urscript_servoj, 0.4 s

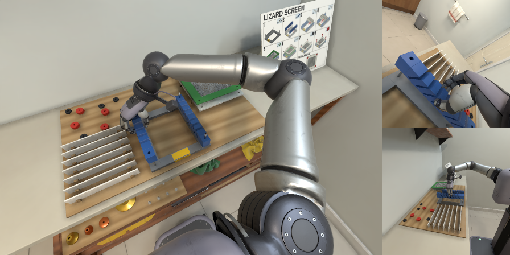R joints 105 47 79 105 -57 -58 -39, 446 -17 994, -1 0 -100, 1 100 0, 23, tips 13 21 105, 20 57 106, 5 57 105, -8 36 47. Torso joints 753. Base. Head -27 56. Camera 115 -34 1414, 51 -25 -83, -45 -89 0
servoj([1.8407, 0.8162, 1.3792, 1.8347, -0.9930, -1.0041, -0.6879])
rq_move(181)
set_thumb([0.013, 0.021, 0.105])
set_index([0.020, 0.057, 0.106])
set_middle([0.005, 0.057, 0.105])
set_ring([-0.008, 0.036, 0.047])
set_torso([0.753])
set_base([0.000, 0.000, 0.0000])
set_head([-0.4636, 0.9697])

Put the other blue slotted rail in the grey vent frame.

servoj([1.8373, 0.8217, 1.3724, 1.8407, -1.0051, -0.9964, -0.7002])
rq_move(229)
set_thumb([0.014, 0.035, 0.101])
set_index([0.019, 0.049, 0.104])
set_middle([0.005, 0.051, 0.102])
set_ring([-0.008, 0.036, 0.048])
set_base([0.000, 0.000, 0.0001])
